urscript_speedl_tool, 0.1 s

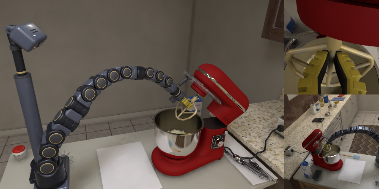R 219 486 944, 66 73 20, 29 0 -96, 4. Camera 811, 0 42 91, 100 0 0

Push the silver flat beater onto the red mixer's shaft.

speedl(in_tool([-0.012, -0.001, 0.006, 0.00, -0.04, 0.00]), a=5)
rq_move(255)
